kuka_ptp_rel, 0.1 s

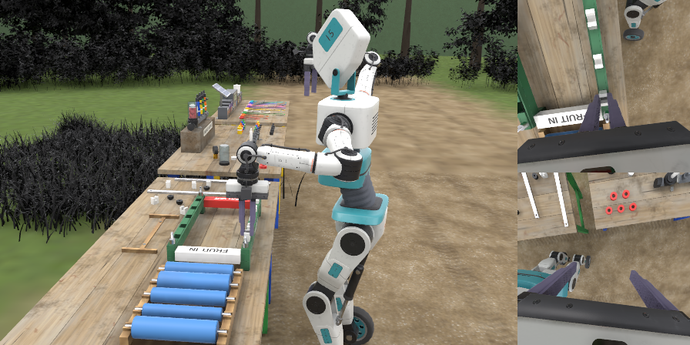R joints 8 130 19 96 -45 108 -163, 310 -403 427, 0 0 -100, 0 -100 0, 128. L joints 108 115 -101 101 84 -96 -87, 229 620 106, 0 0 -100, -96 -28 0, 17. Torso joints 368. Base. Camera -284 1879 721, 34 -89 -29, -93 -36 1

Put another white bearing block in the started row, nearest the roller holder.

L: PTP_REL {A1 -0.10, A2 0.02, A3 -0.31, A4 -0.01, A5 -0.04, A6 0.41, A7 0.01}
L: GRIP(0.1)
